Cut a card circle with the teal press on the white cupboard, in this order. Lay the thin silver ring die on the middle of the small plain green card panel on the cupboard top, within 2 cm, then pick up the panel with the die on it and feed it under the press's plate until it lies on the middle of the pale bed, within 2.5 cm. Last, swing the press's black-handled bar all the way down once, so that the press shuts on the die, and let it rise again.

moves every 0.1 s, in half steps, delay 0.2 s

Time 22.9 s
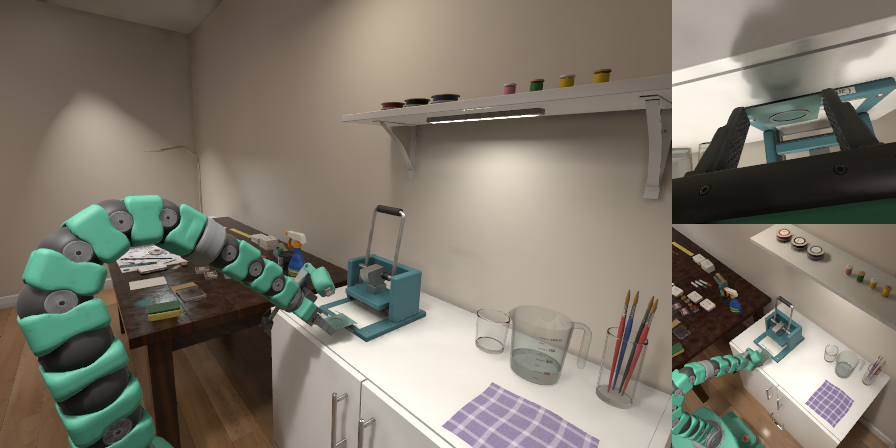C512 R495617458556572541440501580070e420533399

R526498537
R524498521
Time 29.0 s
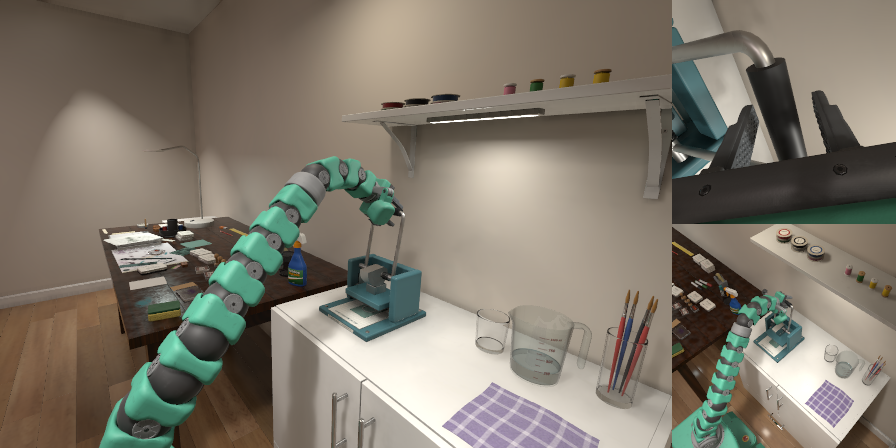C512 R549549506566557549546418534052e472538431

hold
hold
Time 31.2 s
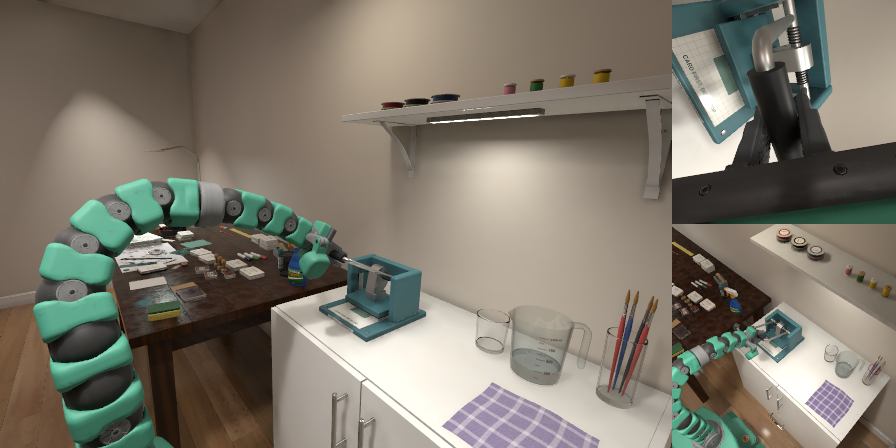C512 R506577473566556550545417534024e416527405

hold
hold
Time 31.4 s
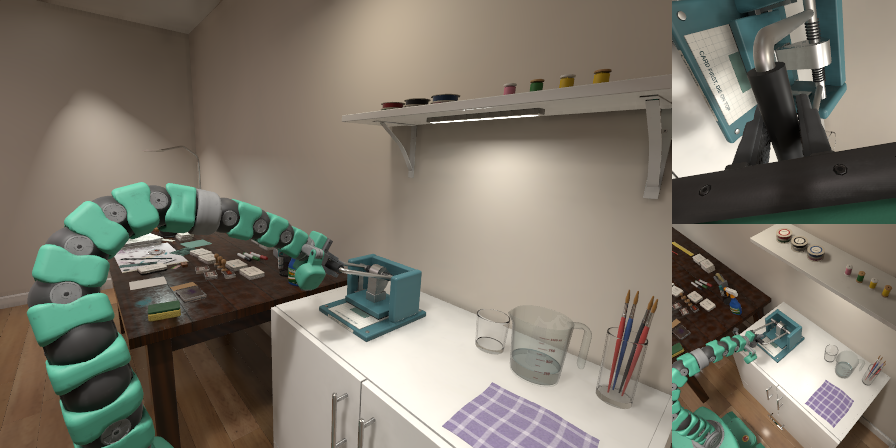C512 R504583472566557549545418534024e415528405

R498506499
hold
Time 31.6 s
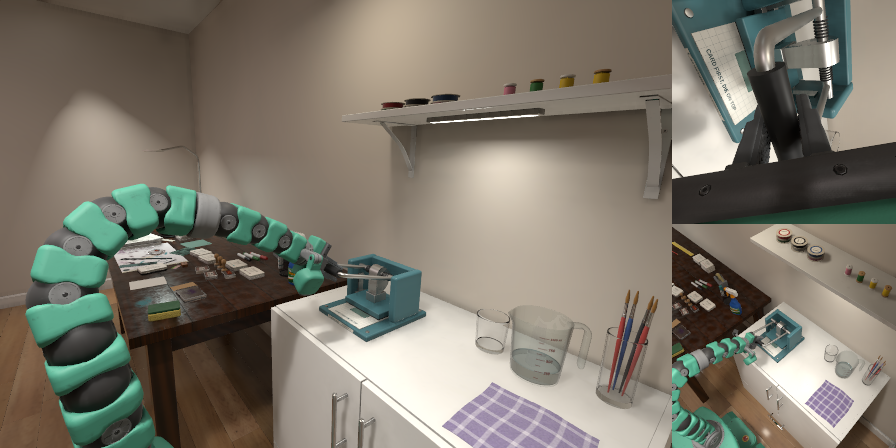C512 R504585471566557549545418534024e414529405

hold
R498508499
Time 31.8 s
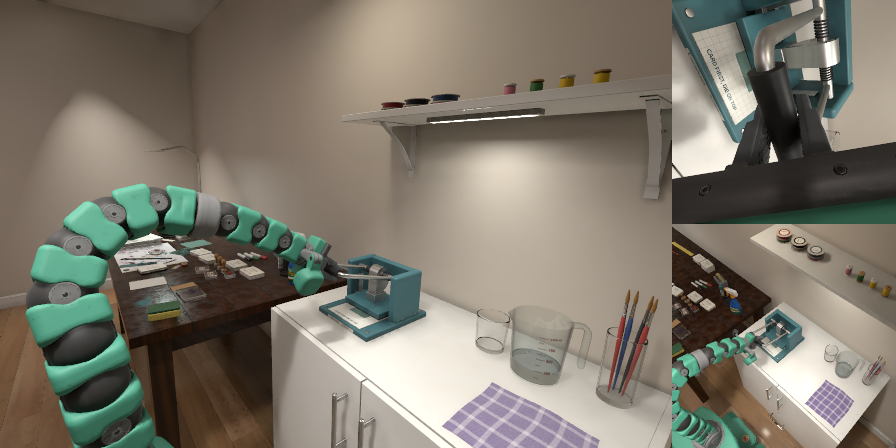C512 R504585471566557549545418535024e414529405

R497512498
R497514498
R498514499
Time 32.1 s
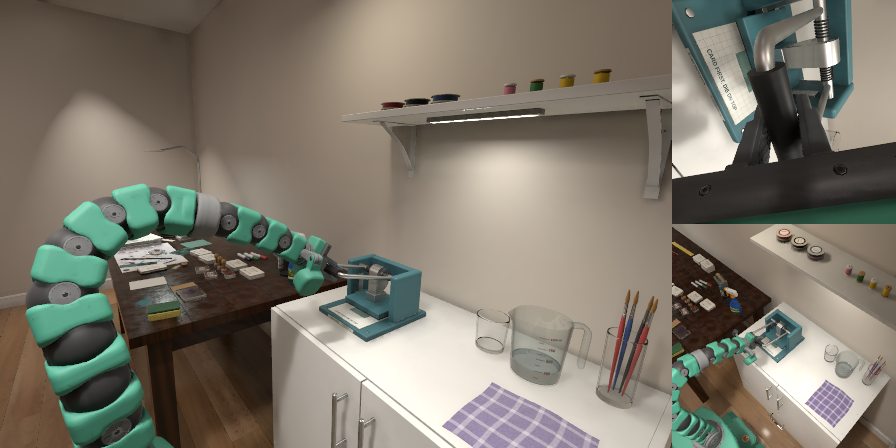C512 R504586471566557549545418535024e414529405

R498514499
R498514499
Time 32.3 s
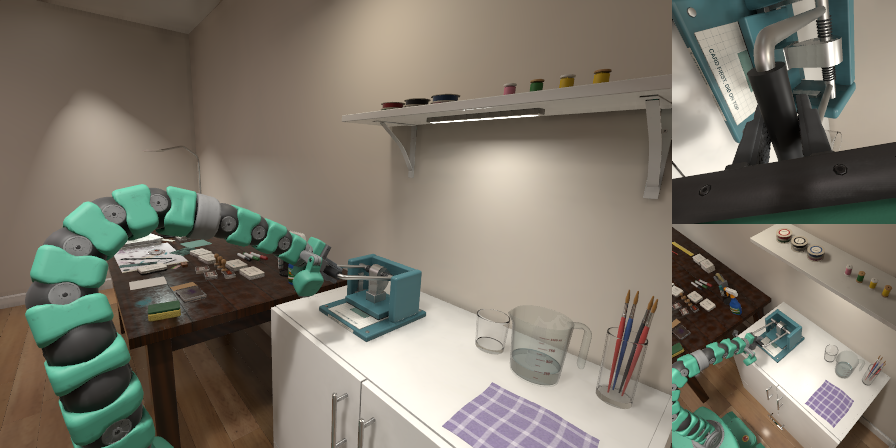C512 R503587471566557549545418534024e414529405

R498512499
R498512499
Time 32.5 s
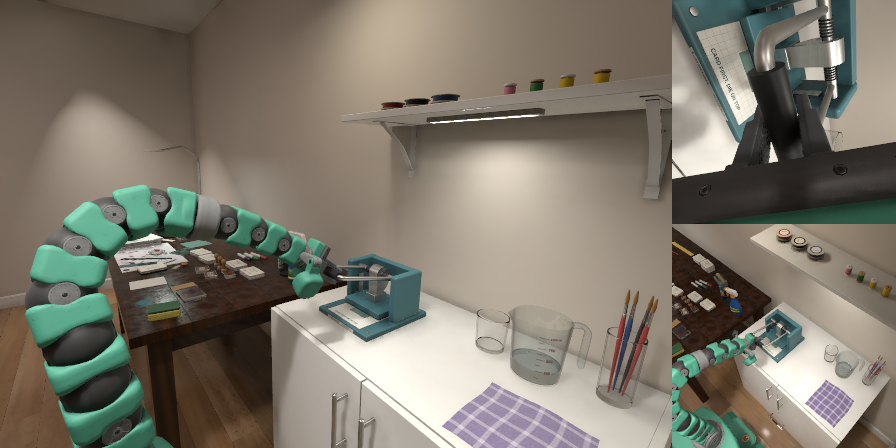C512 R503587471566557549545418535024e414529405

R498514499
R498516499
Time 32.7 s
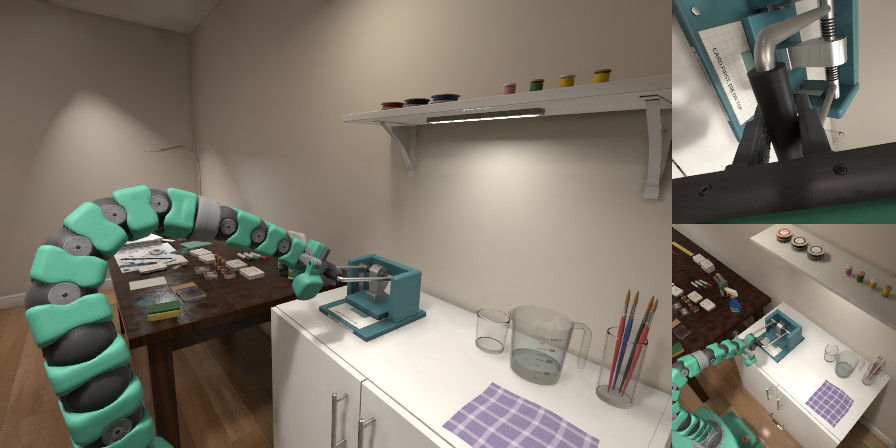C512 R503588471566557549545418534024e414530405

R500500500499500502500
hold
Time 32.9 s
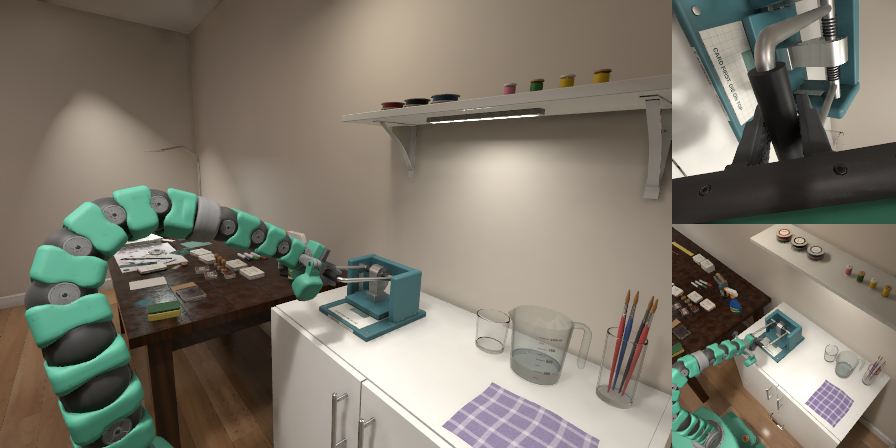C512 R503588471566556549545417534026e414530405

hold
hold
